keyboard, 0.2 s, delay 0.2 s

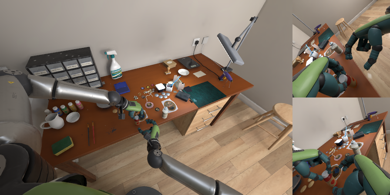R -14 613 350, -63 46 62, 70 0 71, 52, tips 15 13 124, 24 80 125, 6 80 125, -10 40 65, -22 39 58. L -62 612 407, -1 100 0, -94 -1 -35, 17, tips 14 -32 124, 24 -64 125, 6 -64 125, -10 -43 56, -22 -41 51. Camera 702, 0 73 68, 100 0 0

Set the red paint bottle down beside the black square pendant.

R> s1 L> a5 r2 w38 q4 x15 index 0 -1 0 middle 0 -1 1
